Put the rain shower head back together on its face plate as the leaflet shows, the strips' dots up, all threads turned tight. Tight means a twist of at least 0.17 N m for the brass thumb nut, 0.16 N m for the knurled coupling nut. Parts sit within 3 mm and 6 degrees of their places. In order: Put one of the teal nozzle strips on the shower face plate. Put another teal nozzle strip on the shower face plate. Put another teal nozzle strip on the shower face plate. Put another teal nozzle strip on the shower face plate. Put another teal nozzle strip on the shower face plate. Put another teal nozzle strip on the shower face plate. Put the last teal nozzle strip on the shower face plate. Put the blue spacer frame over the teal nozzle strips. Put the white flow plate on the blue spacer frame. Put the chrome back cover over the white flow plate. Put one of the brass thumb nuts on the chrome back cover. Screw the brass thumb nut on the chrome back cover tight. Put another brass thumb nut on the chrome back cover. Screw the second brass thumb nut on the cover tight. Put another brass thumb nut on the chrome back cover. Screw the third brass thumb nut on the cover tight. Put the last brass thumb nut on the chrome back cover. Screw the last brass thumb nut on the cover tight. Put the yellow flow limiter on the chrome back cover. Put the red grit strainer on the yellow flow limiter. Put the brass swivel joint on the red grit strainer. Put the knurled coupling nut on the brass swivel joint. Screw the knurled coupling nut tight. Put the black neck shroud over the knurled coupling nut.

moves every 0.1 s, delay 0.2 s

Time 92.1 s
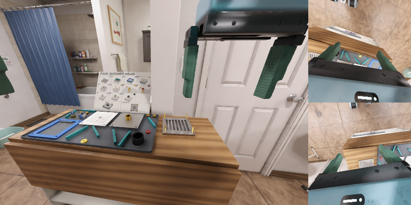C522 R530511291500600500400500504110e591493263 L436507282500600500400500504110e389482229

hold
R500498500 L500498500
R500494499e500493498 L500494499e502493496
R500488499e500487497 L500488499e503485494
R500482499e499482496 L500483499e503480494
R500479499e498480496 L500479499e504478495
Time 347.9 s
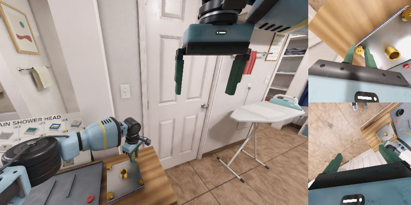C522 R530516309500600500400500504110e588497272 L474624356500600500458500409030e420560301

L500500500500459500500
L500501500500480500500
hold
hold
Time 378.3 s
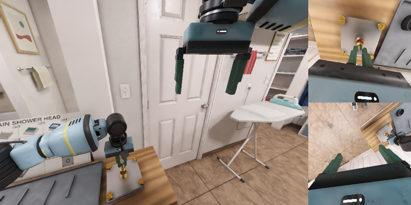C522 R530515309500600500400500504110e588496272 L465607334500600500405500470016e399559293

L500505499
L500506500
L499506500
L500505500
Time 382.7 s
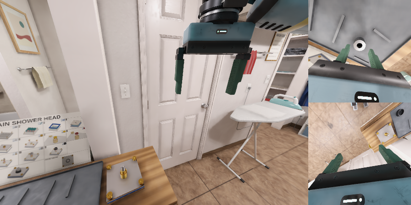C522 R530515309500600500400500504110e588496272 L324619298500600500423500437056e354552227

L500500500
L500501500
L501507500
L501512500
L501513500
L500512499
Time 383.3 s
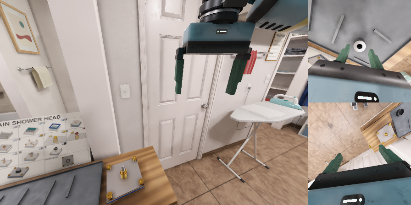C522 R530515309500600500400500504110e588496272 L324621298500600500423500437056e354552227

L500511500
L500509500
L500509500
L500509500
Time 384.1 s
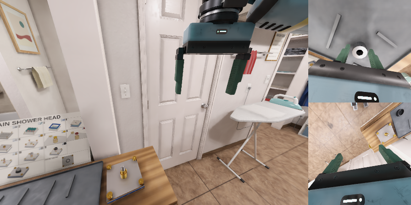C522 R530515309500600500400500504110e588496272 L324629298500600500423500437056e354554229

L500500500500500500460
L500500500500500500460
L500500500500500500460
L500500500500500500490
L500500500500500500490
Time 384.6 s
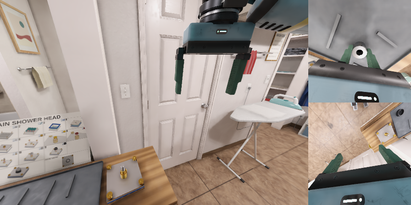C522 R530515309500600500400500504110e588496272 L324629298500600500423500437041e354554229

L500500500500500500490
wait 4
L500490500
L500478500
L500464500
L502453501
L510448503500499500500
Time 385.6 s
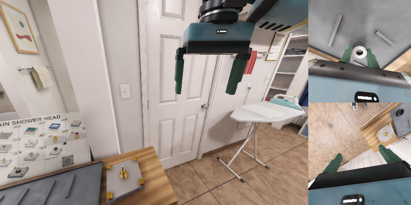C522 R530515309500600500400500504110e588496272 L324625298500600500423500437041e354553228

L523453506500497500500
L540471511500495500500
L554490515500493499500
L561499517500493499500
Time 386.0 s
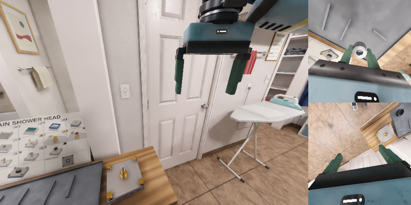C522 R530515309500600500400500504110e588496272 L327606299500600500423500436041e354550226

L563500517500493499500
L563500517500493499500
L562500517500493499500
L562500517500493499500
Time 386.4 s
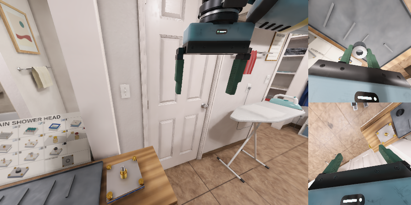C522 R530515309500600500400500504110e588496272 L354601306500600500431500428041e354551228

L562500516500492499500e506506530
L562500516500492500500e509505534
L562499517500493500500e512506538
L562500516500493499500
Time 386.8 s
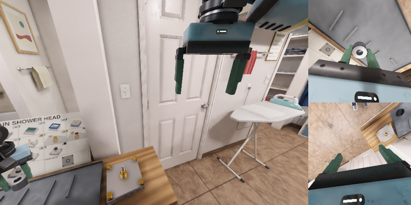C522 R530515309500600500400500504110e588496272 L381601312500600500440500420041e356554239

L562500516500493499500
L562499517500493500500
L561499517500492500500
L561499517501492500500e531504543
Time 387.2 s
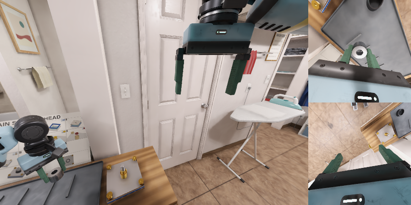C522 R530515309500600500400500504110e588496272 L408601319500600500449500414041e363557257

L561499516501493499500e535502542
L562499516500493499500e539502540
L560499515500493500500
L554499514501494500500
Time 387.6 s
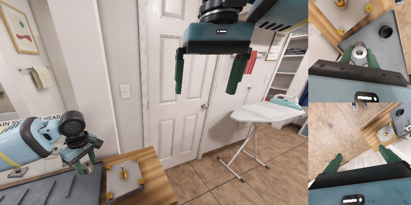C522 R530515309500600500400500504110e588496272 L431600325500600500457500410041e377559276

L546501512501495500500
L534502509500496499500
L522503506500497499500
L511504503
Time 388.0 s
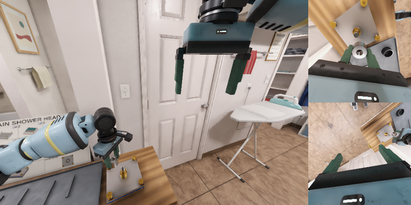C522 R530515309500600500400500504110e587496272 L458600332500600500467500405041e395561291

L505504501
hold
hold
L500500500
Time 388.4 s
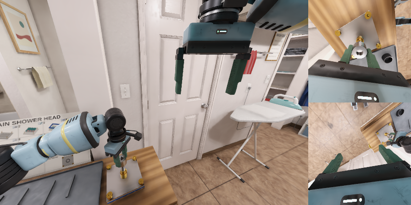C522 R530515309500600500400500504110e588496272 L465602334500600500470500405041e400562293

hold
L500501500
L500506499
L499513499500500501500
L499515499
L500514500
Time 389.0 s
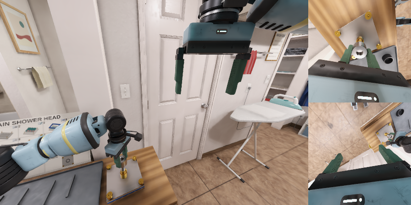C522 R530515309500600500400500504110e588496272 L465602334501600500470500405041e400562293

L500510500
L500507500e499500499
L500504500
hold
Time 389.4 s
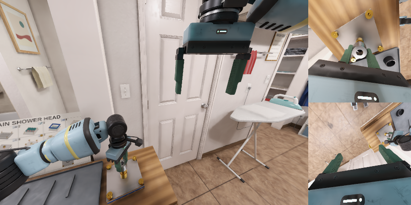C522 R530515309500600500400500504110e588496272 L465609334500600500470500405041e400565293

hold
hold
hold
L500502500
L500504500
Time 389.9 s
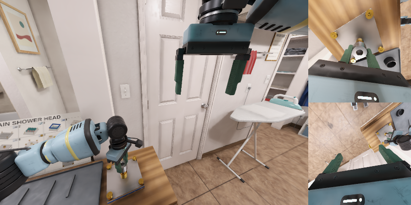C522 R530516309500600500400500504110e588497272 L465610334500600500470500405041e400565293

L500505500
L500505500
L500506500
L500506500
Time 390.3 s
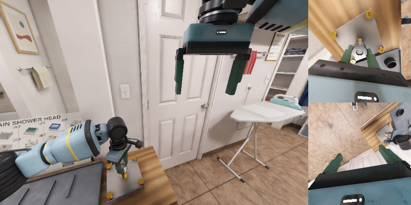C522 R530515309500600500400500504110e588497272 L465612334500600500470500405041e400566293

L500505500
L500505499
L500506499
L500506500
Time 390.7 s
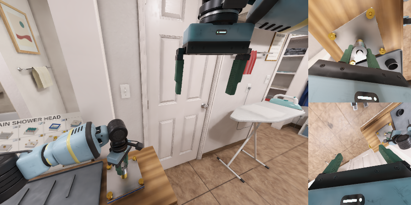C522 R530515309500600500400500504110e588497272 L465614334500600500470500405041e400567292

L500505500
L500505500
hold
L500501500
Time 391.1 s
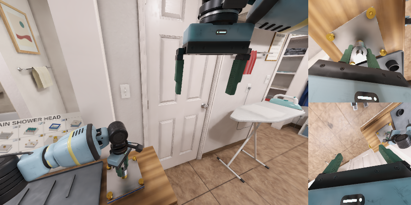C522 R530515309500600500400500504110e588497272 L465617334500600500470500405041e400568292

hold
hold
L500500500500523500500
L500500500500548500500
L500500500500557500500e498493501
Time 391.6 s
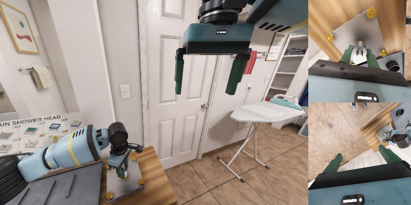C522 R530515309500600500400500504110e588497272 L465618334500600500470500405041e400569292

L500500500499557500500
L499500500499557500500
L499500500500558500500
L499500500500558500500e499494500
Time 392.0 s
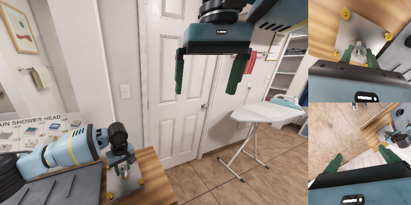C522 R530515309500600500400500504110e588496272 L465617334500600500412500453041e399566292

L499500500500558500500
L499500500500558500500
L499500500500557500500
L499500500500557500500e499494501
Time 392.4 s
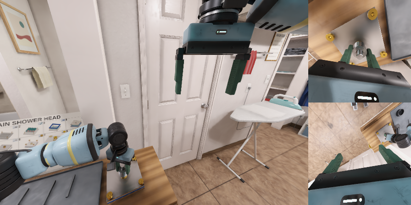C522 R530515309500600500400500504110e588496272 L465618334500600500407500537041e399565292

L499500500500558500500
L499500500500558500500
L499500500500558500500
L499500500500558500500e501495501
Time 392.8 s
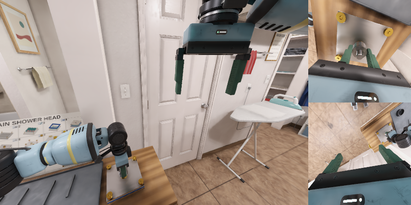C522 R530515309500600500400500504110e588497272 L465618334500600500468500595041e398563292

L499500500500558500500
L499500500500557500500
L499500500500557501500
L500500500500558500500e500495501
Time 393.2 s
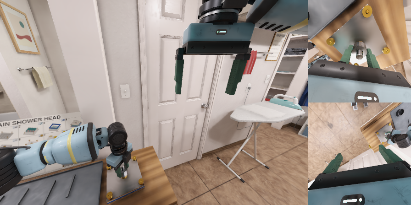C522 R530515309500600500400500504110e588496272 L465618334501600500552500585041e398562293

L500500500500558500500
L500500500500558500500
L500500500500558500500
L500500500500558500500e500496501
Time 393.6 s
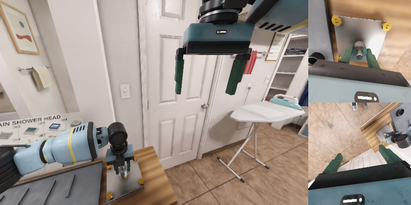C522 R530515309500600500400500504110e588497272 L465618334500600500599500516041e399561293

L500500500500554500510
L500500500500533500508
L500500500500512500500
hold
